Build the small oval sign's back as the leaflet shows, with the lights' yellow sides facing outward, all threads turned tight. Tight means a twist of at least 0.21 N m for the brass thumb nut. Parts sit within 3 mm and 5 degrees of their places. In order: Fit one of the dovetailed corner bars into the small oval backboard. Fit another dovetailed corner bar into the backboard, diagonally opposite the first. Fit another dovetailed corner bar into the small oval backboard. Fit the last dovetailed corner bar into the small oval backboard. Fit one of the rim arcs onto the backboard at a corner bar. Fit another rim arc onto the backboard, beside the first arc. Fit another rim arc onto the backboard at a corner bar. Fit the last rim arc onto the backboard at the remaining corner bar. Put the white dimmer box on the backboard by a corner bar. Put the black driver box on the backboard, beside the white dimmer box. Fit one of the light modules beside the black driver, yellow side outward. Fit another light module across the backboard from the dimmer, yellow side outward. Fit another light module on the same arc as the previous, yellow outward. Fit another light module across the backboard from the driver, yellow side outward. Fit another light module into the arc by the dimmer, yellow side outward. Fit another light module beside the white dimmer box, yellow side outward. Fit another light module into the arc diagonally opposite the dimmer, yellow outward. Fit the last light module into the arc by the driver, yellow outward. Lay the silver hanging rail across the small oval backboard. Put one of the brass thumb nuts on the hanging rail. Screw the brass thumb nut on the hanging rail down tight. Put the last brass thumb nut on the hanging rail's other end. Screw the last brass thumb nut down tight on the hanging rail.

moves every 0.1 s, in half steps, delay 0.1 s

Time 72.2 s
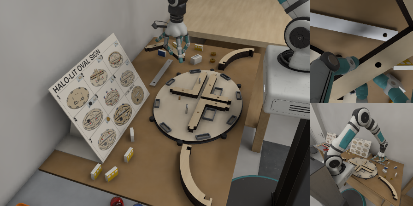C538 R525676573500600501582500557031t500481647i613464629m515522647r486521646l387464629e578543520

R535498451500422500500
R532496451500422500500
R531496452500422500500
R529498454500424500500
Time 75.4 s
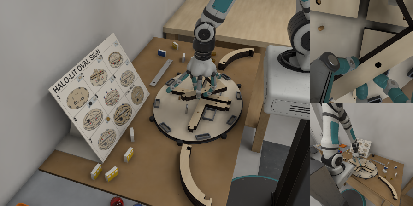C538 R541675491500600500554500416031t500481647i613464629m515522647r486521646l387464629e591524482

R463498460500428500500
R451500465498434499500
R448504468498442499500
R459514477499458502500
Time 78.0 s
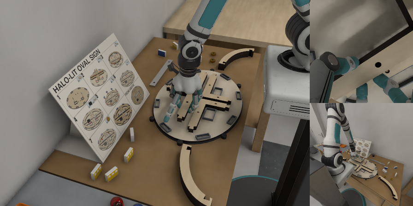C538 R527684481499600504593502464031t500481647i613464629m515521647r486521646l387464629e576531477

R502510501
R503508503
R503508503
R503510500
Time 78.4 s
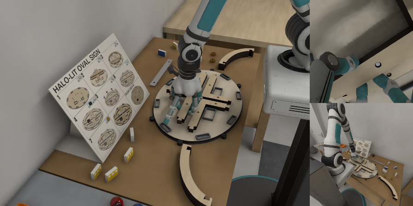C538 R527686481499600504593502464031t500481647i613464629m515521647r486521646l387464629e574532478

R503510500
R502508501
R503508503
R503508503
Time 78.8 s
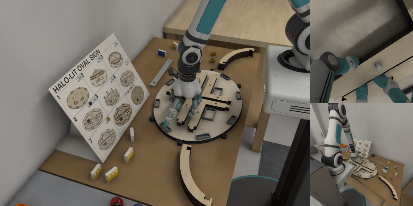C538 R527689481499600504593502464031t500481647i613464629m515521647r486521646l387464629e572534478

R502510501
R503510500
R503510500
R502508501
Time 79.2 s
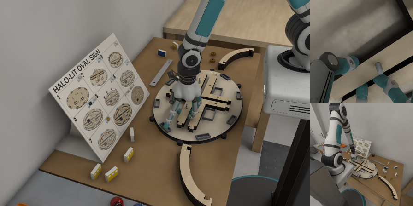C538 R527691481499600504593502464031t500481647i613464629m515521647r486521646l387464629e569535478

R502508501
R503508503t500502499m500497500r500498501
R502498501t500503499m499496500r500497502
R503498500t500505498m499495500r501496501
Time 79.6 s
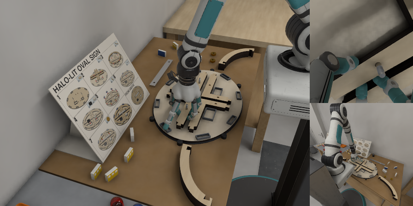C538 R527692481500600504593502464032t500479648i613464629m515522647r485521647l387464629e569536478

Rt500508497m499493499r501495501
Rt500510496m498491498r501494499
Rt500512494m497491496r501494498
hold
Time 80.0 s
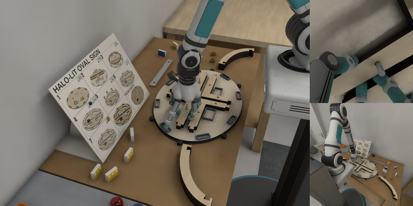C538 R527692480500600504593502464031t500479648i613464629m515521648r486520648l387464629e569536478

Rt500497499m501502500r497504500
R503500503t500489498m503503501r495507501
Rt500490497m504504501r493509501
Rt500487499m505505502r492510502
Rt500496501m506504502r491511503
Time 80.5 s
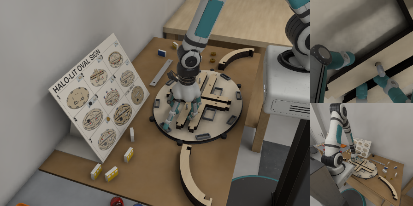C538 R527691481499600504593502464042t500468645i613464629m516523648r484523647l387464629e569536478

Rt500500502r491511504
Rt500503502m506502502r493508504
Rm504500501r495506503
Rm502499501r496504503
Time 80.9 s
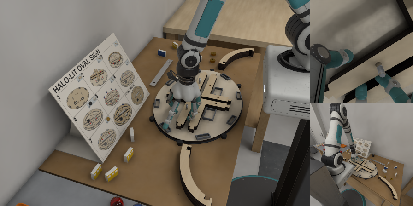C538 R527691481499600504593502464045t500468648i613464629m519524649r483524648l387464629e569536478

Rm500497500r497504503
hold
Rm497500499r501501500
Rm495500498r501503500
Rm495499497r501503499
R504484498500506500500m498500499r500502500
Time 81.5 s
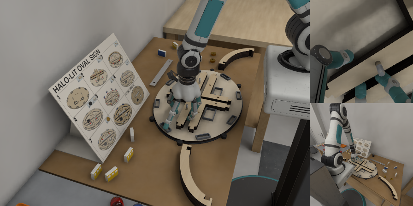C538 R527691481500600504593502464042t500469648i613464629m517522648r483522648l387464629e569536478

R502460491500514500500m503500501r500500501
R500450466500536503500t500499500m504501502r498501501
R498458435500560503500t500497499m504505500r497503499
R497474418500576503500t500496499m503505498r497504498
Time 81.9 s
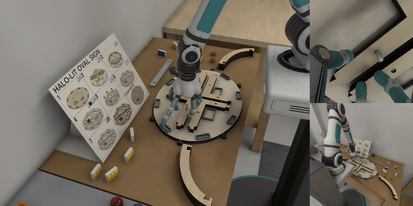C538 R527684475500600504584503447044t500468648i613464629m518522649r482523649l387464629e576531474

R496488419497584503500t500498499m501504498r498503498
R496496425497586503500t500500499m500501499r500502499
R497498431497588503500t500502500
R498498432497588503500t500502500
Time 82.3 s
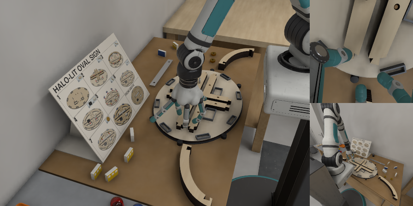C538 R526682458500600504538504408050t500466646i613464629m519526647r481526647l387464629e577531466

R498498432496590502500
R499498431496592502500r500499500
R498498429497592503500
R498498429497592503500
